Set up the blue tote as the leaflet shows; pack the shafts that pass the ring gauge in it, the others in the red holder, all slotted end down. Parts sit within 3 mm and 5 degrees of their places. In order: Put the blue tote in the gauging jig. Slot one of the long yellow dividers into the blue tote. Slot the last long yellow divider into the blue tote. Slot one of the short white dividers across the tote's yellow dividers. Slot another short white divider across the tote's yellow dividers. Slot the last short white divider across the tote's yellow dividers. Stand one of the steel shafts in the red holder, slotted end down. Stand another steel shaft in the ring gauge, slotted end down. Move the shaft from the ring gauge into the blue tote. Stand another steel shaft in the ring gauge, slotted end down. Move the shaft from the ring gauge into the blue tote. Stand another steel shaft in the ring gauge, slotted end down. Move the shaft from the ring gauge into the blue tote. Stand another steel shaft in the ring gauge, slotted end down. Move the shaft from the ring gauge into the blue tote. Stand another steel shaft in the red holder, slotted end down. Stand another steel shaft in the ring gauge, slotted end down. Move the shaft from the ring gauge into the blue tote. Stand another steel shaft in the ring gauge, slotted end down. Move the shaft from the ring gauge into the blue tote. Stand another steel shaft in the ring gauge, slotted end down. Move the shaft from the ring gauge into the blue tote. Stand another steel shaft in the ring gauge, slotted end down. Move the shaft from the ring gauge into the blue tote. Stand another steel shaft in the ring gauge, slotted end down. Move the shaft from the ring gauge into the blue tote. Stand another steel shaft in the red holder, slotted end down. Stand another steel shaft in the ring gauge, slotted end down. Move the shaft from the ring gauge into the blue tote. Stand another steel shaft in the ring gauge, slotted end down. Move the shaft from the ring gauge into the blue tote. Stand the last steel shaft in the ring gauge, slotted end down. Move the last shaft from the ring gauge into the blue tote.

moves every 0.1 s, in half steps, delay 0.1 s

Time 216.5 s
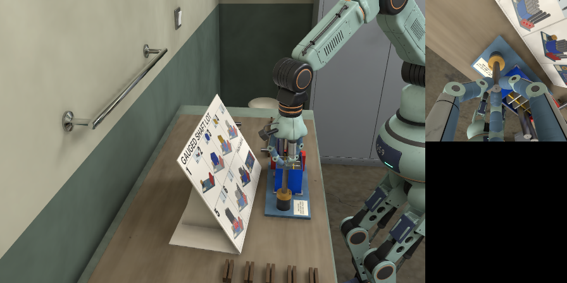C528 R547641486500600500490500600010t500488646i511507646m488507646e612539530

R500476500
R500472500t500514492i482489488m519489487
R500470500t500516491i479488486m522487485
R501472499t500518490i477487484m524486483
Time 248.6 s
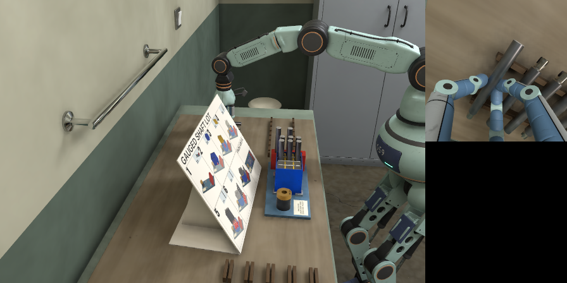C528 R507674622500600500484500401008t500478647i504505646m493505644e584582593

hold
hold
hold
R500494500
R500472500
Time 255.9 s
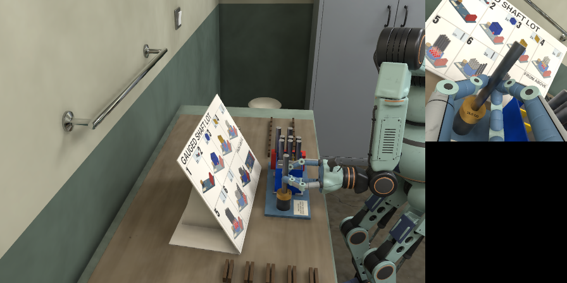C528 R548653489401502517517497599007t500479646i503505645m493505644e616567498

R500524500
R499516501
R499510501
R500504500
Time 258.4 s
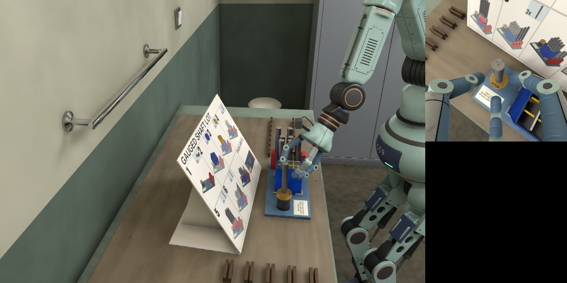C528 R552648488446579470500536593040t500472647i524514647m476514647e624527536

R479472501511482455500
R477470497520480458500
R477472492527480462500
R479476487534484466500
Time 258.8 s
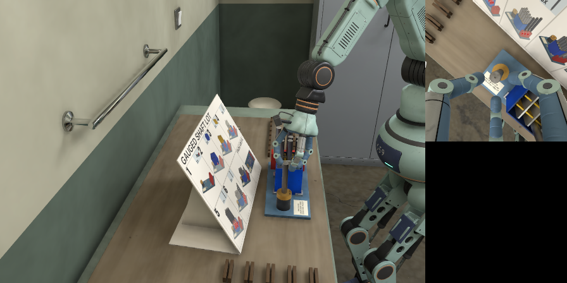C528 R549642489479594474498526597040t500472647i524514647m476514647e621527540

R482480487538486470500
R487492490532490479500
R492502494521494487500
R496504496511496494500
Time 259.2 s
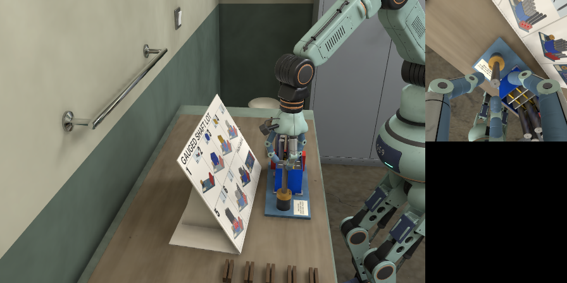C528 R547639487499600497491503600040t500472647i524514647m476514647e613536532

hold
hold
hold
R500504497t500505500i495497500m504498500
R500508494
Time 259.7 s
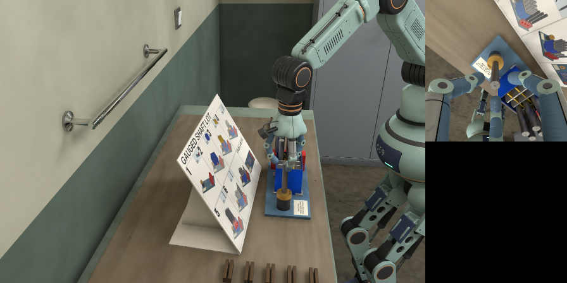C528 R546640487500600500490500600040t500472647i524514647m476514647e612539530

Rt500505500m504498500
Rt500505500i495497500m504498500
Rt500505500i495497500m504498500
R500502500t500505500i495497500m504498500
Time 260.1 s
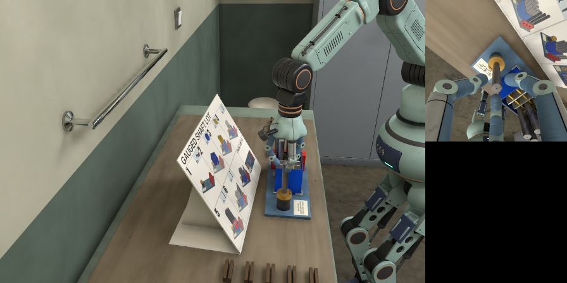C528 R546641486500600500490500600029t500478647i519511647m480512647e611539530

Rt500505500i495497500m504497500
R500500500t500505500i495497500m504497500
Rt500505500i495497500m504497500
Rt500505500i495497500m505498500
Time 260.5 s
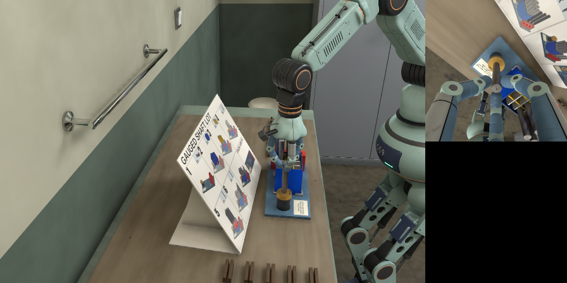C528 R546641486500600500490500600016t500485647i514508647m484509647e611540529

Rt500501500i500500499m503499500
Rt500508496i489493493m510494494
Rt500515491i479488486m519489487
Rt500516491i479488486m519489487
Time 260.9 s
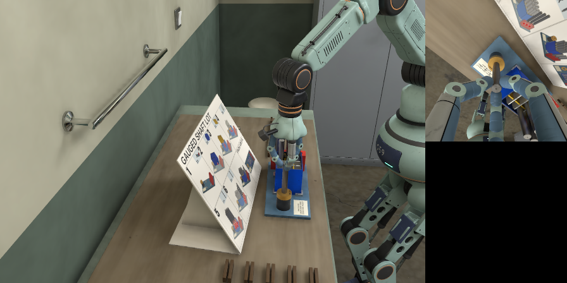C528 R546641486500600500490500600012t500487647i512507647m487508647e611539530

Rt500514492i480489487m518490488
hold
R501498501
R504498501
R503496500
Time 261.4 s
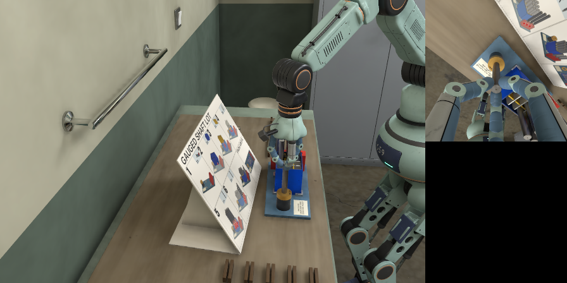C528 R546641486500600500490500600010t500488646i511506646m487507646e611539530

R500490500
R500482500
R500476500
R500470500t500515492i480488487m519489488
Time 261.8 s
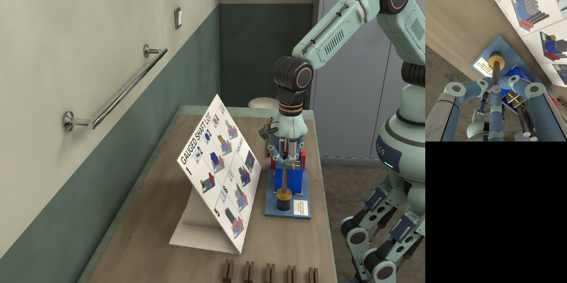C528 R547639486500600500490500600010t500488646i511506646m487507646e612539530

R500470500t500517490i477487484m521487485
R500472500t500519489i475486482m524486483
R500472500t500520488i474485481m525486482
R500460500
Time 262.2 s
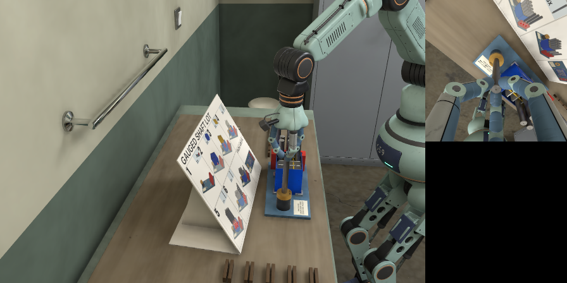C528 R547633486500600500490500600010t500488646i511506646m487507646e613537531

R501448501
R507440513
R517436528
R531448556
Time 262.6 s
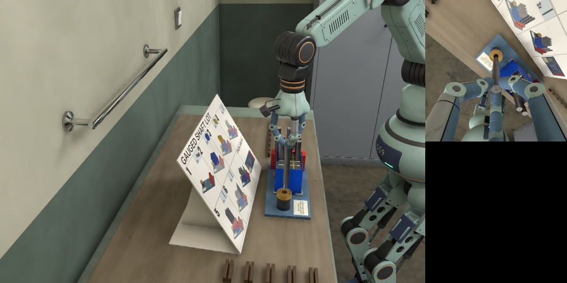C528 R547623487500600500490500600009t500488646i511506646m487507646e616533533

R543460579
R547468583
R541474575
R530492552
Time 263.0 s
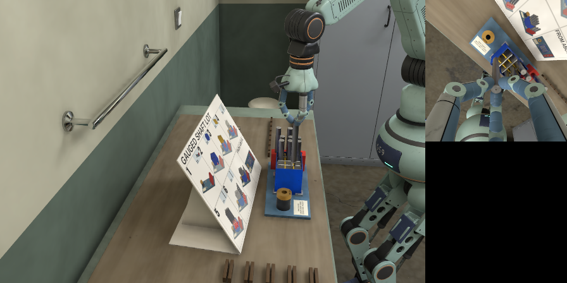C528 R555613502499600500490500600009t500488646i511506646m487507646e627523543

R516510530
R507518513
R501516504
R500508500
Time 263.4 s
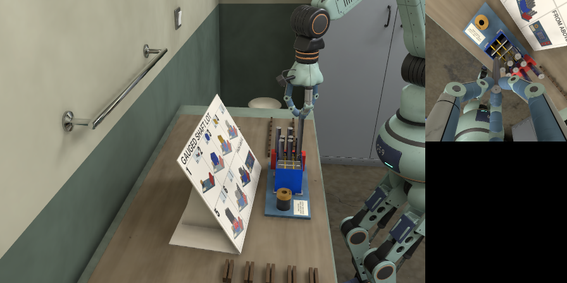C528 R560614510500600500490500600009t500488646i510506646m487507646e632519548

R500502500
hold
hold
R501512501499500501500
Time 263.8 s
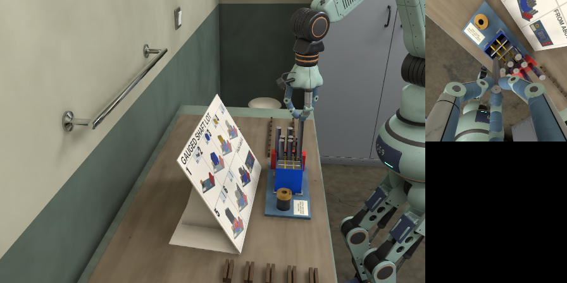C528 R560616510500600500490500600009t500488646i511506646m487507646e631520547

R501530501499500504500
R501558501
R501580499
R501586499
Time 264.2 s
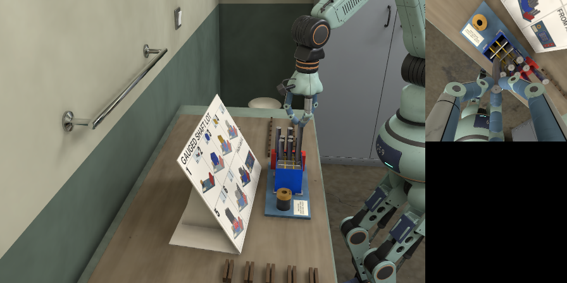C528 R560623510498600500490500600009t500488646i510506646m487507646e630520547

R500576500
R500552500
R500526500
R501510501
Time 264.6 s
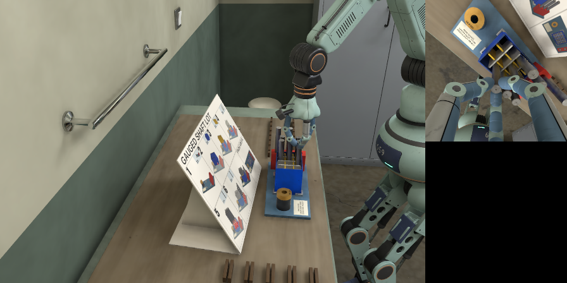C528 R560639510498600500490500600009t500488646i510506646m487507646e623525543

hold
hold
hold
Rt500491500i506503500m501500500
Rt500493498
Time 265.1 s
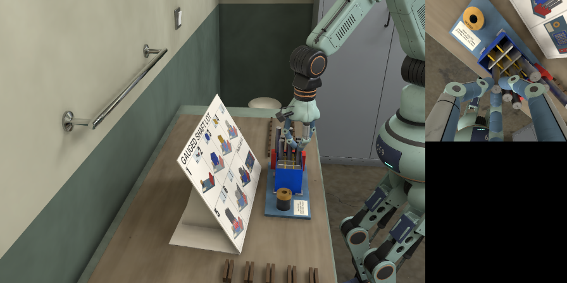C528 R560640510498600500490500600009t500488646i511506646m488507646e623525543

Rt500493498
Rt500495499i505505499
Rt500499501i502502500m499500500
Rt500501502i500500501
